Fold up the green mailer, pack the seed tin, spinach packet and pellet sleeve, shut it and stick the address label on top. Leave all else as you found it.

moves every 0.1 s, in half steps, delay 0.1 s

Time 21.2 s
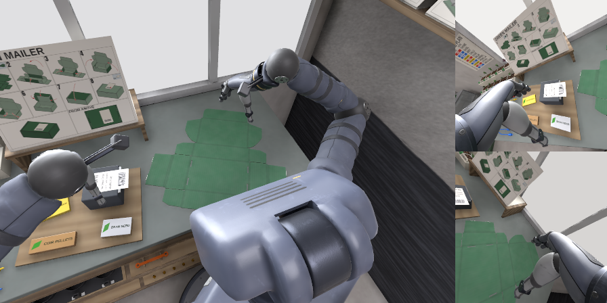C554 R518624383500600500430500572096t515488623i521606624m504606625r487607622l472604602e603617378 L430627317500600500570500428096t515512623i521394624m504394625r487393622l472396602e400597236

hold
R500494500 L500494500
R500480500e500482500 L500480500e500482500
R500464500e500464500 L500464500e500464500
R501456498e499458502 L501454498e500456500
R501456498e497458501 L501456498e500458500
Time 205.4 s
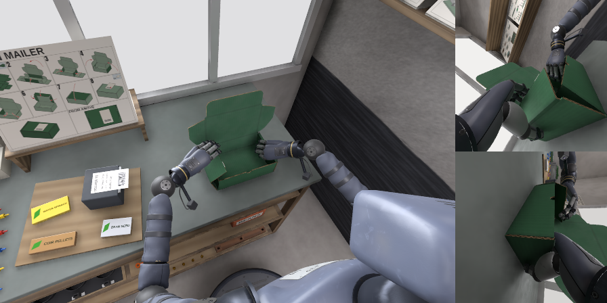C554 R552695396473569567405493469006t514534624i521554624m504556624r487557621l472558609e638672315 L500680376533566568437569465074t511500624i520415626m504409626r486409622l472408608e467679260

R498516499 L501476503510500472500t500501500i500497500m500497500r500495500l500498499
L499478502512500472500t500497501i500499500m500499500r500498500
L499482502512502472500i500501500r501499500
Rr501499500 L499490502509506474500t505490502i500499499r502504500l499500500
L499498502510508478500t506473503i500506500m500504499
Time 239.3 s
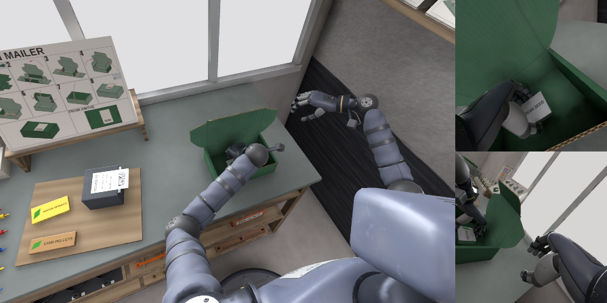C554 R582656414454587520420450534041t515519625i521574626m504575626r487576622l473577609e648654329 L529695381500600500537500407057t515489624i521417625m504417625r488417622l472421609e483663301

Lt500504500i500497500r500496500
hold
hold
hold
hold
L498446499e494480517
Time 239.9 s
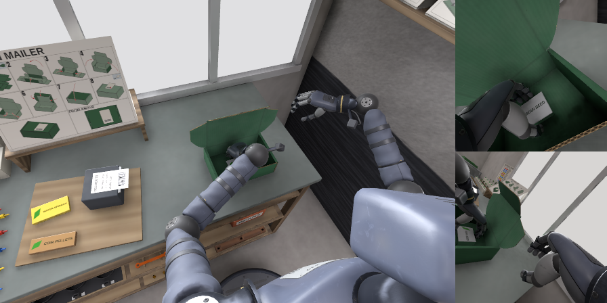C554 R582656414454587520420450534041t515519625i521574626m504575626r487576622l473577609e648654329 L529694381500600500537500407065t515493624i521414625m504413625r488413622l472411609e483663301

L492396497e489464530
L468392489500498500500e474466520
L437414480i500499500e442466507
L407446474500498500500e404462489
L387476466t500501500m500499500r500499500l500499500e396474465
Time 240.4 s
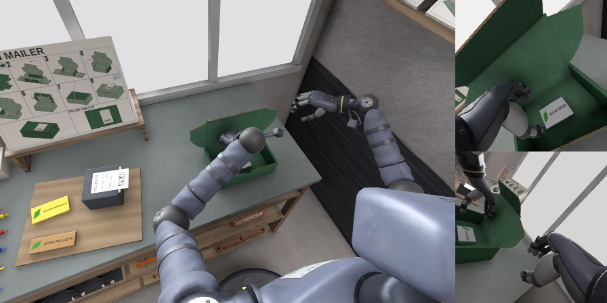C554 R583656414454587520420450534041t515519625i521574626m504575626r487576622l473577609e648654329 L519672378500600501538500407065t515493624i521413625m504413625r488413622l472411609e476656305

L381492464498498499500e405490445
L381494464
L384492463500498500500
L383492465500496500500i500499500
L381494464
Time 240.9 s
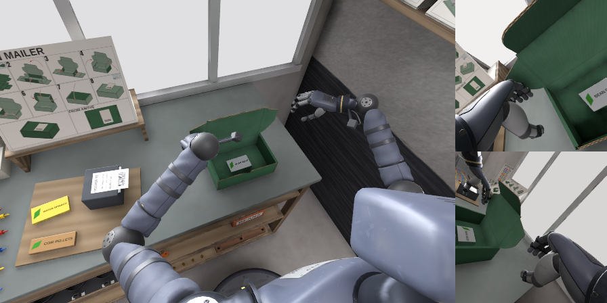C554 R582656414454587520420450534041t515519625i521574626m504575626r487576622l473577609e648654329 L484669367501600501540500408067t515494624i521413625m504412625r487412622l473411609e446651285

L381494464499498502500m500499500r500499500l500498499e432472423
L384494463499498502500
L384496463500496500500t500501500
L384500463
L382504461500498500500i500499500
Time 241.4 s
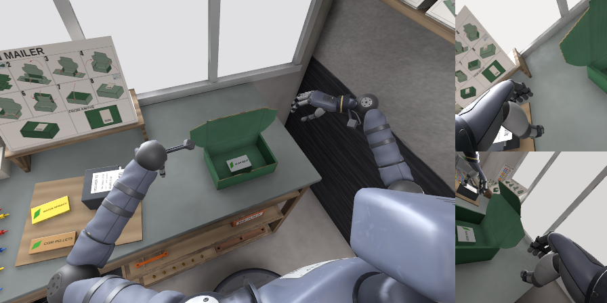C554 R582656414454587520420450534041t515519625i521574626m504575626r487576622l473577609e648654329 L454668358500600500542500409068t515494624i521412625m504412625r487411622l473412610e433645267

L383506459500498500500
L385506459500496500500m500499500r500499500l499496499
L384504461
L384506461t500501500l499496499
L384506461500498500500
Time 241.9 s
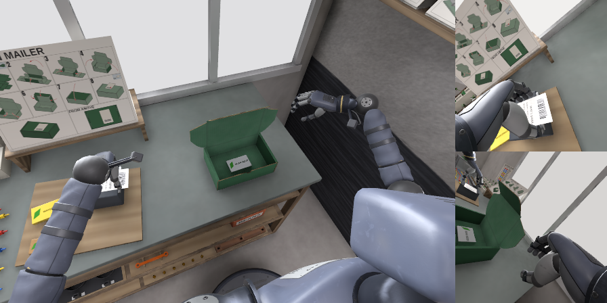C554 R582656414454587520420450534041t515519625i521574626m504575626r487576622l473577609e648654329 L418670345501600500544500410069t515495624i521411625m504411625r487410622l473409609e423631243

L385506459500496500500i500499500m500499500r500499500e489454460
L385506459499496502500e492460469
L384506461e495470479
L384506461500498500500e497484490
L386510462500496500500t500501500l500499500e502504501
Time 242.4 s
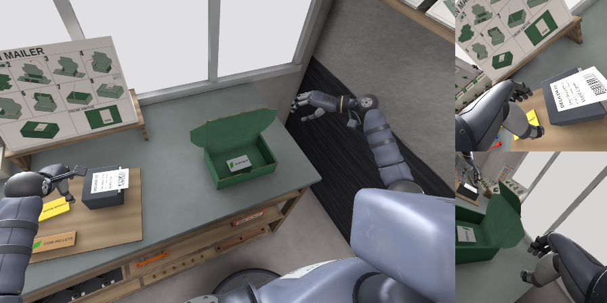C554 R582656414454587520420450534041t515519625i521574626m504575626r487576622l473577609e648654329 L389671335500600500546500411070t515496624i521410625m504410625r487410622l472408608e421622236

L406536467e505522510
L432560476e505526517
L464544487e505520510
L491514497
hold
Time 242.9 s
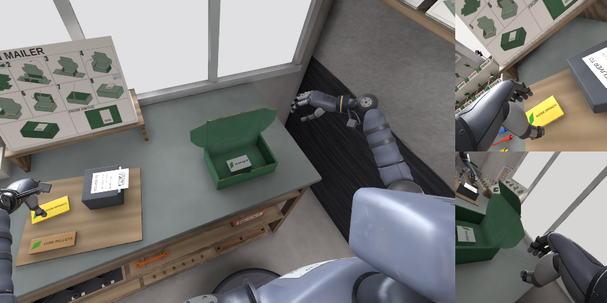C554 R582656414454587520420450534041t515519625i521574626m504575626r487576622l473577609e648654329 L370680328501600500547500412071t514496624i521410625m504410625r487409622l473409608e422627239

hold
L500500500
hold
L499510502
L501528504500504500500
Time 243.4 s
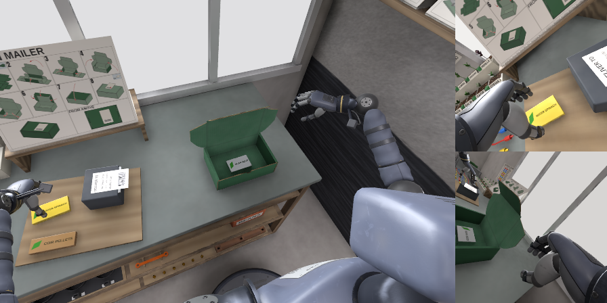C554 R582656414454587520420450534041t515519625i521574626m504575626r487576622l473577609e648654329 L370681328500600500547500412071t514496624i521410625m504410625r487409622l473409608e422627239

L502544507500508500500
L504548508502510501500
L501544504502508501500
L499538502
L502526501
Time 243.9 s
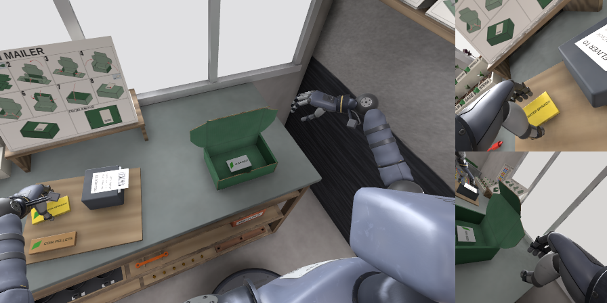C554 R582656414454587520420450534041t515519625i521574626m504575626r487576622l473577609e648654329 L370692330500600501541500409071t514496624i521410625m504410625r487409622l473409608e424633242

L500512500
hold
hold
Lt501492500i500508500m500508500r500508500l500509501
Lt501489500i500512500m500512500r500512500l500512501
Lt500489500i500512500m500512500r500512500l500512500
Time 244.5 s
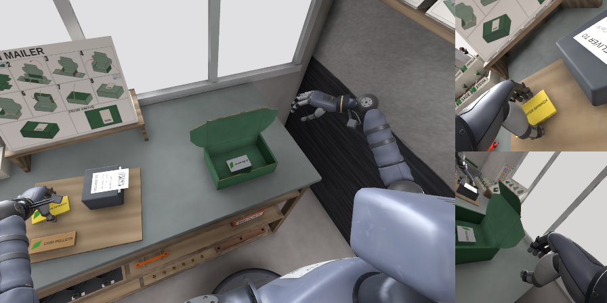C554 R582656414454587520420450534041t515519625i521574626m504575626r487576622l473577609e648654329 L370695330500600501541501409064t515493625i521414625m504414625r487413622l473414610e424635243

Lt499500500i500501500m500501500r500506500l500503499
Lt500492500i500502500m500499500
Lt501482498i500506499m500501499r500502500
Lt502476497i500510499m500504499
Lt501479497i500511499m500505499r500503499
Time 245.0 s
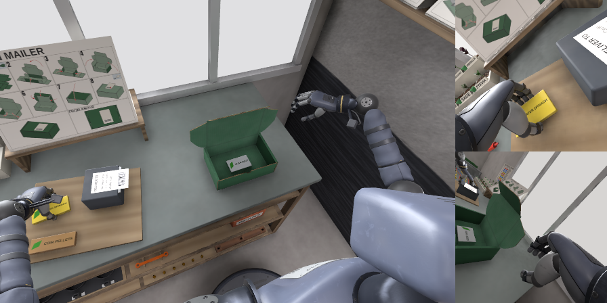C554 R582656414454587520420450534041t515519625i521574626m504575626r487576622l473577609e648654329 L370695330500600501541501409054t516487625i521419625m504419625r487421622l473420609e424635243

Lt501477496i500515498m500508499r500504499l500504500
Li499516498m500509499
Lt500477496m500508499
hold
hold
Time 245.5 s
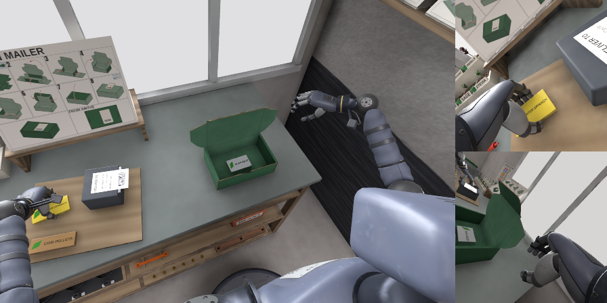C554 R582656414454587520420450534041t515519625i521574626m504575626r487576622l473577609e648654329 L370695330500600501541501409052t516487625i520419625m504420625r487421621l473424609e424635243

L500446500
L504396501
L524384504
L553402512
L581442522
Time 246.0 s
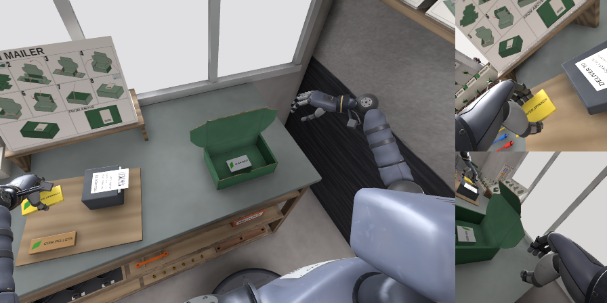C554 R582656414454587520420450534041t515519625i521574626m504575626r487576622l473577609e648654329 L376672331500600501541501409052t516487625i520420625m504420625r487421621l473424609e421624238

L606480531498502499500
L617498535
L617498535
L618498533
L618498533501502498500
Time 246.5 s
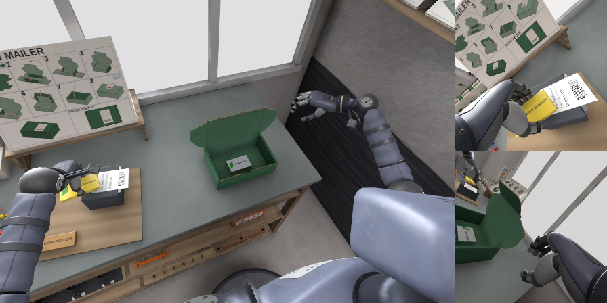C554 R582656414454587520420450534041t515519625i521574626m504575626r487576622l473577609e648654329 L407670341500600500541500409052t516487625i520420625m504420625r487421621l473424609e422625238

L618498533t499476495i500514498r501503500e508534537
L617498535500502500500
L617498535
L618500533
L618498533
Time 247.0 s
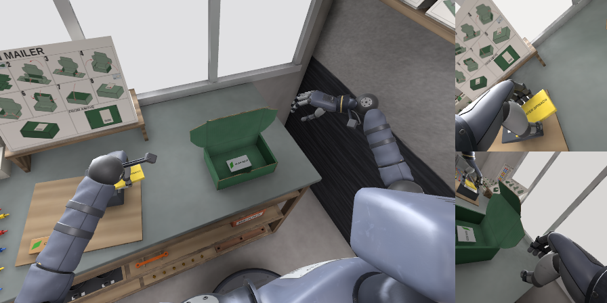C554 R582656414454587520420450534041t515519625i521574626m504575626r487576622l473577609e648654329 L440669350500600500540500408052t515487624i521420625m504420625r488421622l473424609e426638252

L617498535500502500500
L617500535
L617500535498502499500
L616500537
L615502541501502498500e559522585
